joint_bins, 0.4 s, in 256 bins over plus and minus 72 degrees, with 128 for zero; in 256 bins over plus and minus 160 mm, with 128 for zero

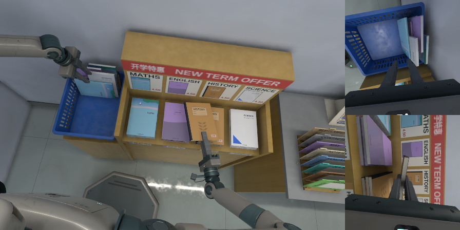R joints 21 72 -87 108 93 52 68, 498 -385 251, 94 32 -15, 20 -15 97, 12. L joints 92 43 -117 99 89 -50 -30, 637 226 303, 13 -21 -97, 99 10 11, 33. Torso joints 869. Base. Camera 194 -207 1248, 35 -1 -94, 21 -97 9

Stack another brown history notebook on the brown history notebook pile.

130 125 128 121 147 129 107 0 122 117 125 106 134 116 155 65 128 128 128 128
